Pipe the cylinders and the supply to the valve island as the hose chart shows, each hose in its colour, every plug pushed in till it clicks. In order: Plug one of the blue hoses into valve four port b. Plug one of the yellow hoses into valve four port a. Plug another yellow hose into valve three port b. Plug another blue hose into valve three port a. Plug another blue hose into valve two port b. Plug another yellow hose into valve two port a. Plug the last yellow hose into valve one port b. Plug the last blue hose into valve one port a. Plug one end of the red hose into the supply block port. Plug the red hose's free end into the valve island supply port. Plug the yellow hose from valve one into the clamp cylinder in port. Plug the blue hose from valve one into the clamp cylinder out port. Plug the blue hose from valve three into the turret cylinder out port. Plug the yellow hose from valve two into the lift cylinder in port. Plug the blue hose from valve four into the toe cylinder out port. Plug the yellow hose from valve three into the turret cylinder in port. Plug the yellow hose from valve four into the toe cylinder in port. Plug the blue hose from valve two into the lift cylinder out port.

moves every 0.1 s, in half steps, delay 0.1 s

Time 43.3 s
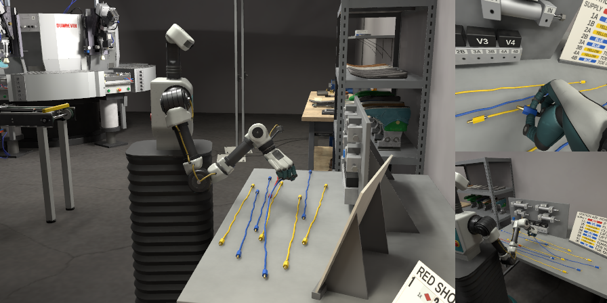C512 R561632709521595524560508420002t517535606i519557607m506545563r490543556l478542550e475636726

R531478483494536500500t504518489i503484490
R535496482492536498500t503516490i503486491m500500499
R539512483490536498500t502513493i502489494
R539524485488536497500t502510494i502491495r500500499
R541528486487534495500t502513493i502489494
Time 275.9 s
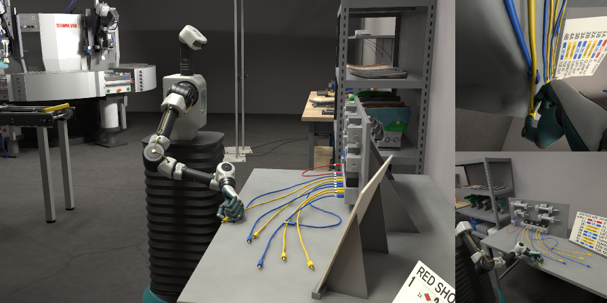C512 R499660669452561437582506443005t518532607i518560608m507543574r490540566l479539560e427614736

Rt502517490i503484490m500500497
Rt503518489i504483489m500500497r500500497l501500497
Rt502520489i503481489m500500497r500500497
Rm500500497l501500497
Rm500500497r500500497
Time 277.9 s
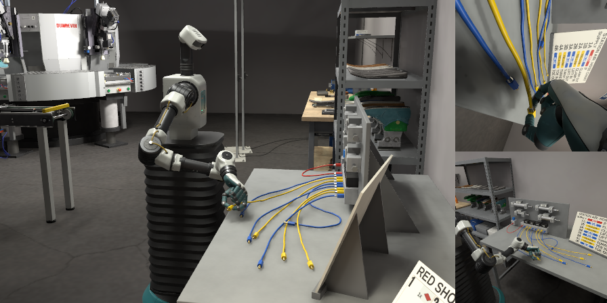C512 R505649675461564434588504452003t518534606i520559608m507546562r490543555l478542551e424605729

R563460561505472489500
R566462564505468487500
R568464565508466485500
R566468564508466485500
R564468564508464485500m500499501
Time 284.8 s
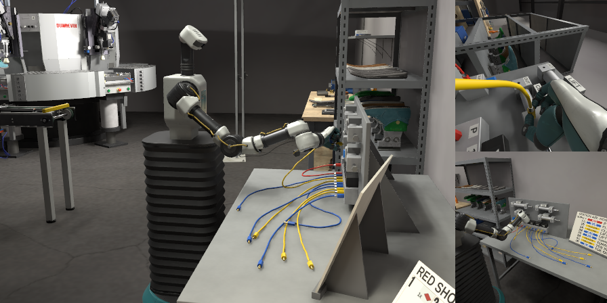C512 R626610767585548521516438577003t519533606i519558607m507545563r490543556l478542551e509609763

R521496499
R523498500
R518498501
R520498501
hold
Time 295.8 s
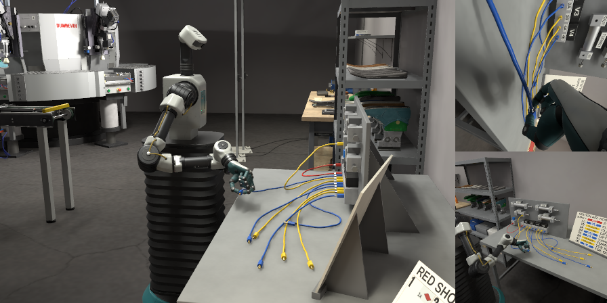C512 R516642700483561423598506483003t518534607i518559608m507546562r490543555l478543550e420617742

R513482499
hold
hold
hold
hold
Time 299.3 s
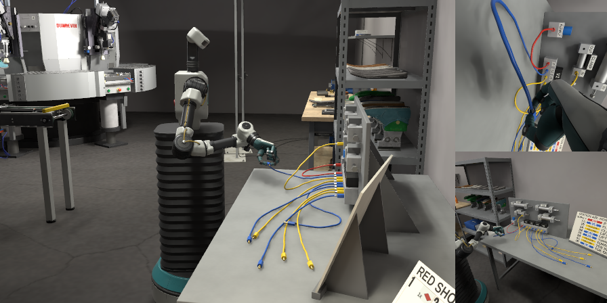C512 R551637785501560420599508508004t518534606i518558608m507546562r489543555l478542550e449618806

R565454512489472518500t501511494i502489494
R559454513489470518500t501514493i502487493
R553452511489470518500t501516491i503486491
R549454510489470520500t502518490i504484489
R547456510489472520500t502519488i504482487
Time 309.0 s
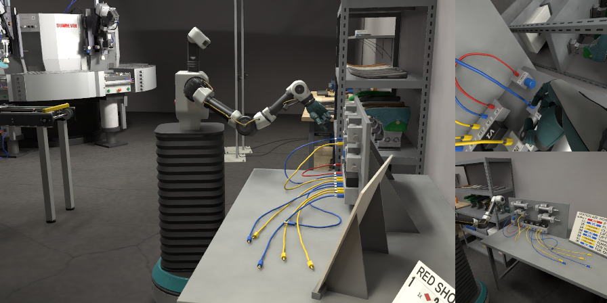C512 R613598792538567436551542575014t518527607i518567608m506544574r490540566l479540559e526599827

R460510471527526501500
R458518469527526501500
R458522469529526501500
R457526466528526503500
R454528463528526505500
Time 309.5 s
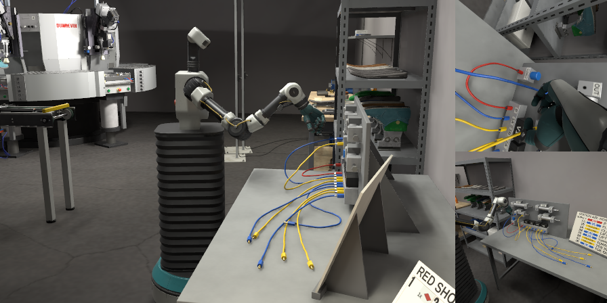C512 R602603784523582448569525569014t518527607i518567608m506544574r490540566l479540559e515600813

R446528460528524505500
R438526453526522504500
R448518460519518505500
R472506480
R492498498504502501500
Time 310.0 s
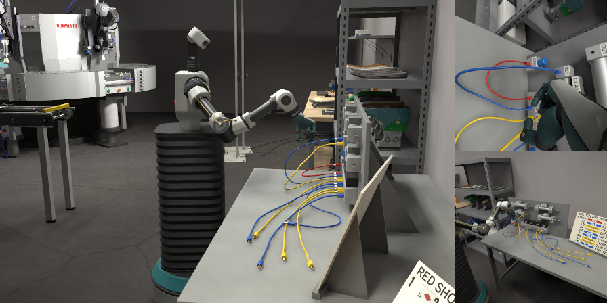C512 R588611773509593465581513557014t518527607i518567608m506544574r490540566l479540559e498597797

hold
hold
R500496502 B501498498
B502492494
B504483488
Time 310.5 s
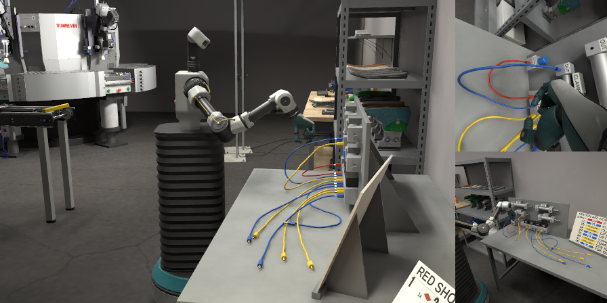C512 R588611773509593466581513557014t518527607i518567608m506544574r490540566l479540559e498596796

B507474481
B509466474
B511459469
B512453464
B513448460
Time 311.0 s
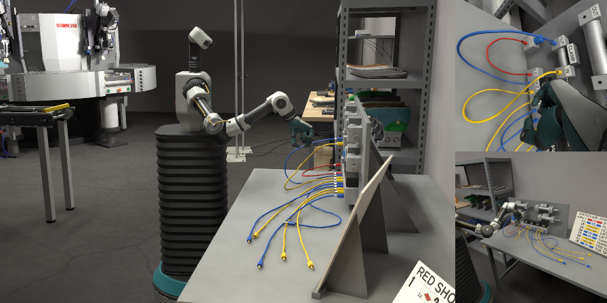C512 R580611748506593465586513550014t518527607i518567608m506544574r490540566l479540559e493596779

R497496503 B514445459
B515442457
B514441456
B514442456
B514445458
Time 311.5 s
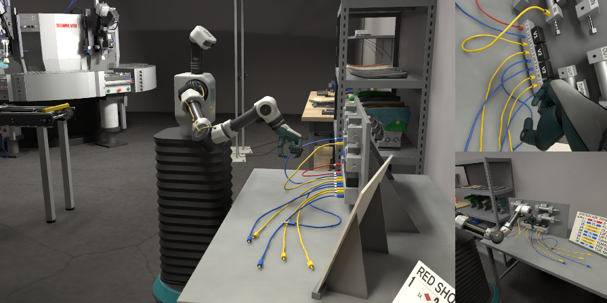C512 R561611700501593465592513536014t518527607i518567608m506544574r490540566l479540559e478596744

B513449462
B511454465
B510460470
B508467475
B506476481
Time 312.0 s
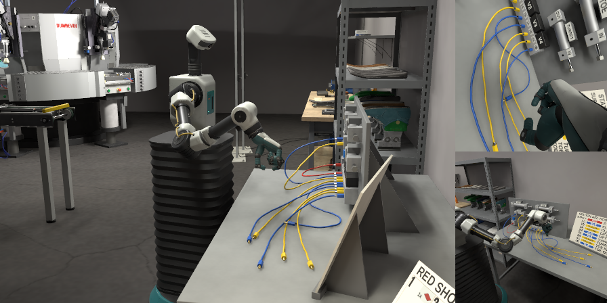C512 R537611661496594465597513523014t518527607i518567608m506544574r490540566l479540559e461596716

B504485488
B502493495
hold
hold
hold
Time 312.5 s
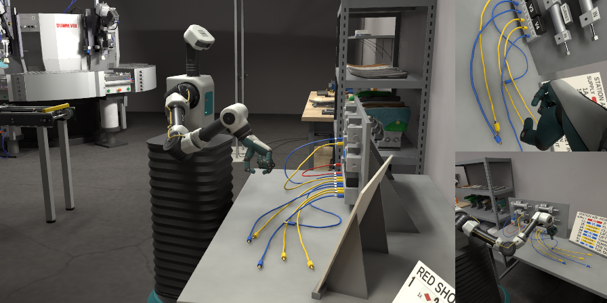C512 R529611651494593465597513519014t518527607i518567608m506544574r490540566l479540559e456597709

hold
R487526486507508496500
R477550476514516493500
R468562473519522490500
R464560479521526489500
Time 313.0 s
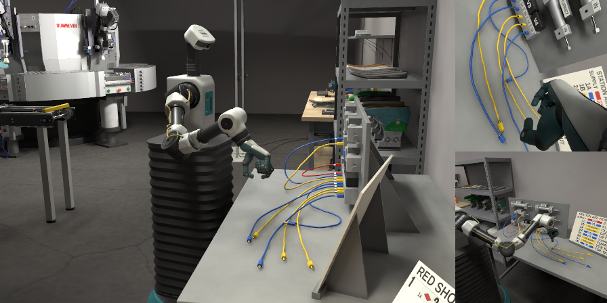C512 R527617649495595470598510514014t518527607i518567608m506544574r490540566l479540559e453596709

R455558489521528489500
R450554495521528489500
R447558499521528489500
R452564502521526489500
R464572503517520490500
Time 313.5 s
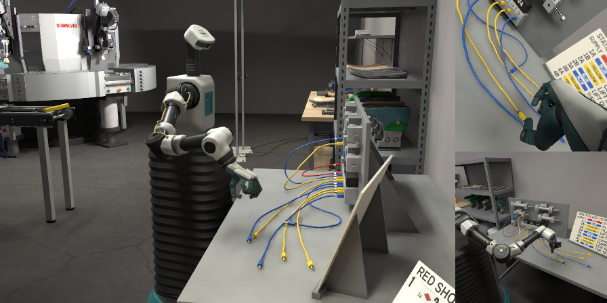C512 R516633646499600490600500491014t518527607i518567608m506544574r490540566l479540559e437593708

R477566502510514492500
R489542503505506497500
R497512503
hold
hold
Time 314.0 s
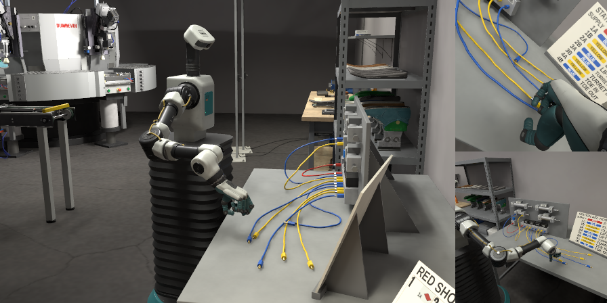C512 R510647646504600499598496480014t518527607i518567608m506544574r490540566l479540559e432594710

Rt503502501i499503502m500500501
Rt524513502i499517509m499499515r500500505l500500501
Rt542532496i501550505m497529546r498509535l500499514
Rt543548482i507561494m497581543r493551554l492520540
Rt522556470i510553481m499601512r492595529l481562538
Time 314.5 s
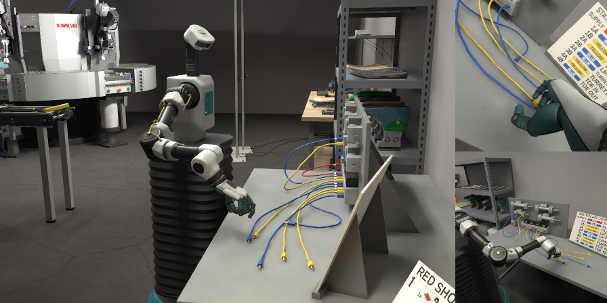C512 R510647646504600499598496480018t552547608i517603618m504556611r490542590l479538569e432594710

Rt498547470i508523487m501574485r494587499l480581508
Rt488529481i504509492m501531482r500548482l486558487
Rt492511492i502501499m500506495l497521487
Rt495498505i501494506m500477514r501493505l499502498
Rt493488514i502486512m501420513r503450517l503477513
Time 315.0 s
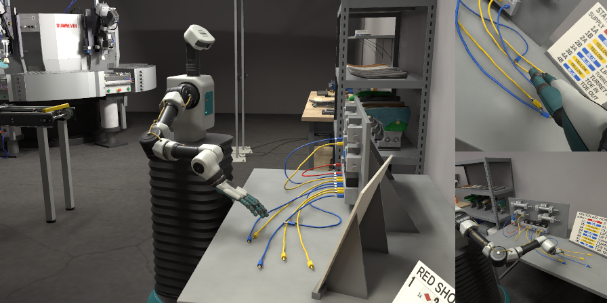C512 R510647646504600499598496480026t559602574i527640601m504647608r483638604l458618590e432594710

Rt485482517i502474518m501397472r506408493l514436507
Rt478482514i502480513m501425444r506416452l519423474
Rt483488506m500473451r507456440l513448455
Rt489493503i500493503r501492462l507485462
Rt497498499m500500493l503500483
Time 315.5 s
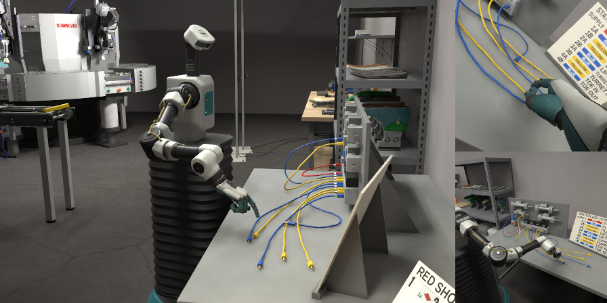C512 R510647646504600499598496480000t535581594i529614620m505539571r491537565l477536565e432594710

Rt499498500m500501495r500500496l501501494
R501506504m500501496
R502520507500502500500t500499500
R502532507l500500499
R500532506
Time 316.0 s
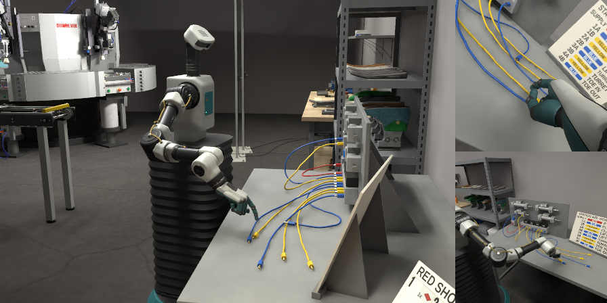C512 R510650647503600499598496479000t533578594i529610621m505540564r490537558l478537555e432596710

R499528504500500500500
R500520502
R501516502
R499512504
R499508504
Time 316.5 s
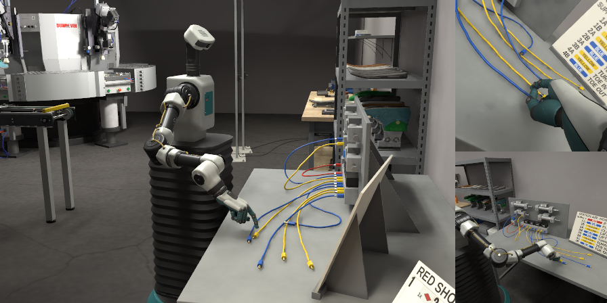C512 R511657647504600500598496479000t533578594i529610621m505540564r490537558l478537554e435600712

R500504502
R489500503
R472496505
R457494506
R453496507
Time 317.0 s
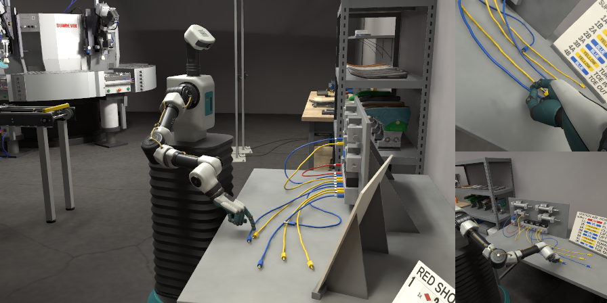C512 R507658647503600499598497479000t533578594i529610621m505540564r490537558l478537554e433599712

R463494507
R482488506
R499476504
R505462503
R506444501
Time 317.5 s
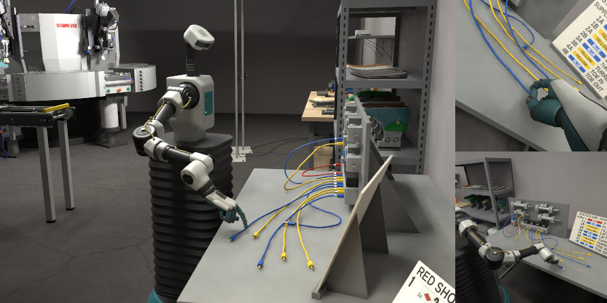C512 R501656648504600499598496479000t533578594i529610621m505540564r490537558l478537554e424591710

R502428500
R500438502
R499466504
hold
hold
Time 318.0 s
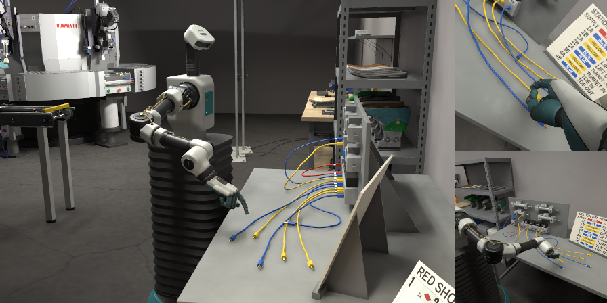C512 R502644648503600499598497479000t533578594i529610621m505540564r490537558l478537554e421577706

hold
Rt500498503i499500501
Rt499484516i496499501m501501501r500500501
Rt494456530i491497502m501501505r500501503l501500501
Rt487430528i489496502m501501506l501501503
Rt486430513m500502507r500502505l501501504
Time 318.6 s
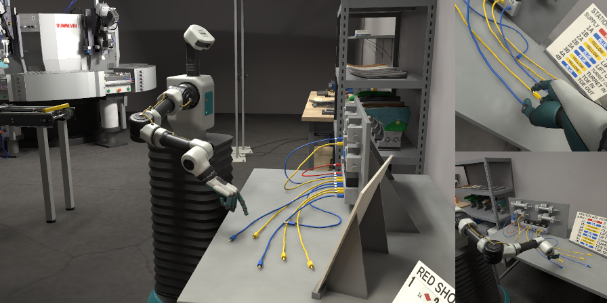C512 R502644648504600500598496479022t528537624i520608623m506541569r490538561l478538556e421577706

Rt488452499i495498501m500502505r500501504
Rt493476495m500502504
Rl500501501
Rr500501501
hold
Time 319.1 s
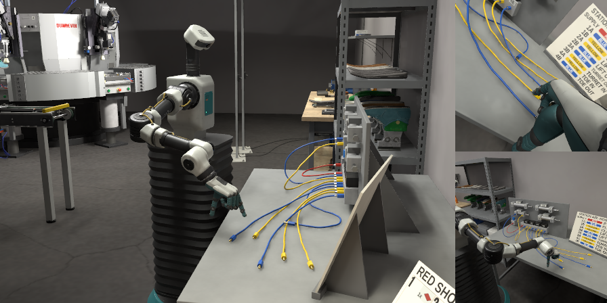C512 R502644647504600500598496479071t515488623i515604624m506543574r490539565l479539559e421577706

Rr500501501l500500501
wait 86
R502488492488502507500t500514501i500491501
R507482481474506514500t500516500i500488501
R508482475467508516500t500514497i500489500
R508488475465508516500t500510492i500495498
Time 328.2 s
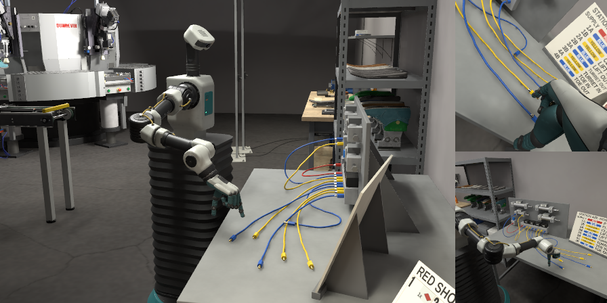C512 R502642645499600491597499478055t515499624i515595627m506543574r490540566l478539560e421578707

R508492477465508516500t501512485i500492488
R507494479465506516500t501511486i501488482
R505496479465506516500t501511491i501490485
R507500479463508515500t500509497i501491493
R507502479463508515500t500506499i501490499
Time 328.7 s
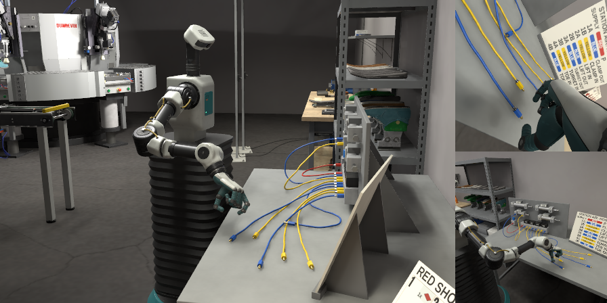C512 R503641637484591462595505471028t517518608i516578609m506543574r490540566l478539560e425593711

R507504479463508515500i500495499
R506508477463508515500t500500499i500495500
R505516479465506516500i500497500
R504526483468506512500t500502500
R505534489472504512500t501503500
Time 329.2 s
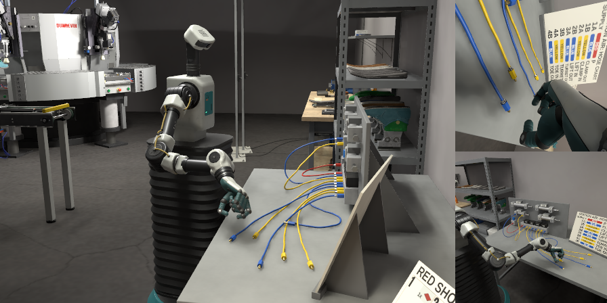C512 R505643630469572438592507462017t517523606i517568608m506543574r490540566l478539560e437611720

R503524497482502506500t500501500i500498499
Rt500504499i501494498m500500498r500500498l501500498
Rt500501499i500498499m500500499r499500500l501500500
Rt501505499i501496499m500500498r500500499l500500498
R500500502500500502500t500500501i499503501m500500501r500500501l500500501
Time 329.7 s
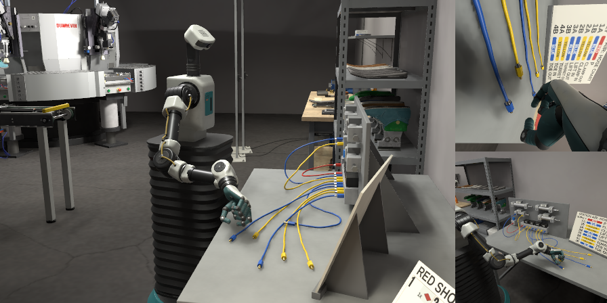C512 R505647628465562430591505459011t517527605i518564607m506543573r490540565l479539559e442617725

R498516501r500500501
R498536501t500498501
R495546503i500501500
R497544503
R500534502
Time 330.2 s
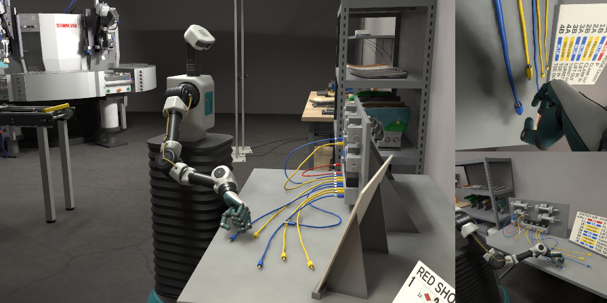C512 R505654628464562430591506459012t517527607i517566608m506543574r490540566l479539560e444619727

R501524502
R500510502
R499502504
R499500504500500502500
hold
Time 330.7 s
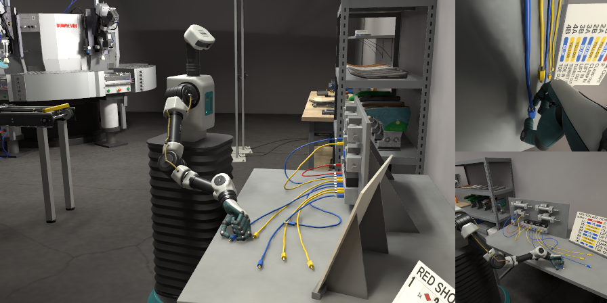C512 R505660627464561430591506459013t517527607i517566607m506543574r490540566l479539560e446621729

hold
Rt500505500i500496501
hold
R498500501i500495500
Rt500502500i501494500
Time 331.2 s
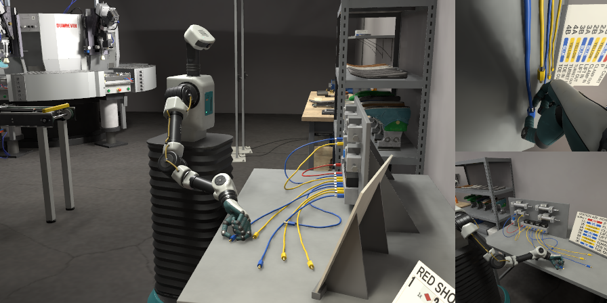C512 R505660628464561429591506459008t517531607i517564608m506543574r490540566l479539560e446621729

hold
Rt500502500i500495500
Rt501501498i501496498
Rt501510494i502489493m500500498r500500498l500500498
Rt502517490i504483489m500500497r500500497l501500497
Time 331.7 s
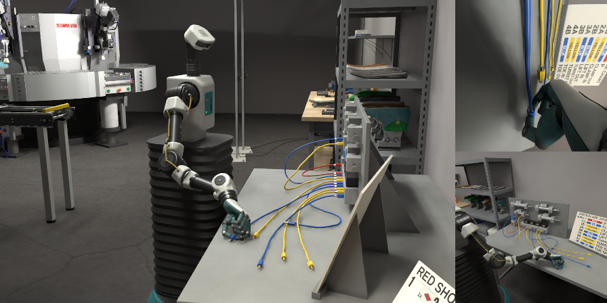C512 R505660627464561429591506459004t518533606i518560608m506543574r490540566l479539560e446621728

Rt502519489i504482489m500500497r500500497
Rt502520489i504481489m500500497r500500497l501501497
Rt502520488m500500497r500500497
Ri504481488m500500497r500500497l500500498
Rt502521487m500500497r500500497l500500498
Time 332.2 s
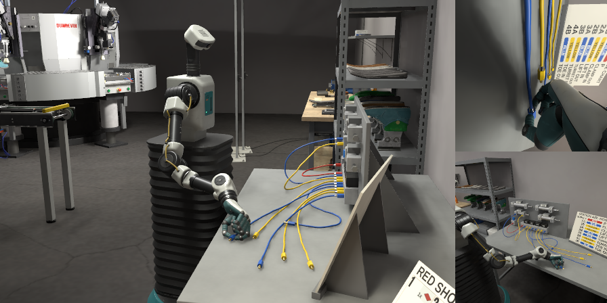C512 R505660627464561429591506459002t518534606i518558608m506543568r490540560l479540555e446621728

hold
Rm500500497r500501497l500501498
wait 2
R498494501m500501498r500501499l500501499
R497486503
R500478502t502519488i504482489r499501499l500501499
R501470504t501514491i503486492m500501499r499501499l500501499
